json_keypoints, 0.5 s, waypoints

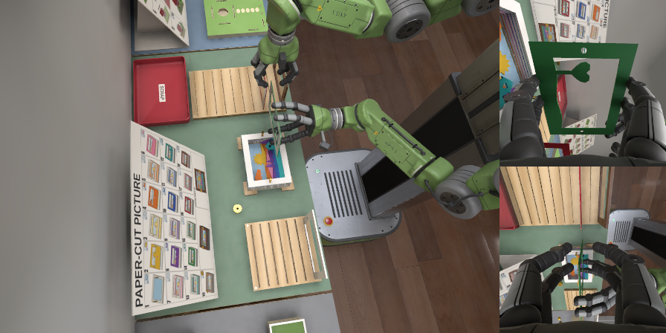R 457 -157 230, 0 1 -100, -100 -1 0, 29, tips 19 -23 146, 18 23 147, -18 23 146, -18 -23 147. L 460 -47 165, 100 -1 -4, 4 -2 100, 125, tips 18 71 147, 18 -70 147, -18 -70 148, -18 71 148. Base. Camera 621 342 941, -9 -34 -94, -99 13 5
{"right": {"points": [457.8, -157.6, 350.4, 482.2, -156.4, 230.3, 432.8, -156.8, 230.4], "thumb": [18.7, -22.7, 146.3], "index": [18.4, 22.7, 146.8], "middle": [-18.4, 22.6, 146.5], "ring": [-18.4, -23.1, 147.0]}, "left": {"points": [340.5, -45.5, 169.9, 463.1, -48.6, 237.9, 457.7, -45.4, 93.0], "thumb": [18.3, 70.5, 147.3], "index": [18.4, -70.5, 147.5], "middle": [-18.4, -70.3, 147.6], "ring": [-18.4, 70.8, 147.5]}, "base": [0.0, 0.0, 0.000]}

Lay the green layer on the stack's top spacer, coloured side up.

{"right": {"points": [457.5, -244.4, 321.9, 473.6, -244.6, 201.9, 441.9, -244.8, 201.8], "thumb": [18.7, -13.8, 144.3], "index": [18.4, 9.6, 143.8], "middle": [-18.4, 10.5, 143.5], "ring": [-18.4, -9.3, 143.1]}, "left": {"points": [354.1, -21.1, 208.7, 490.0, -21.1, 221.6, 439.2, -19.8, 102.0], "thumb": [18.3, 52.0, 151.2], "index": [18.4, -41.5, 153.1], "middle": [-18.4, -42.3, 152.7], "ring": [-18.4, 41.9, 153.3]}, "base": [0.1, 0.0, 0.000]}
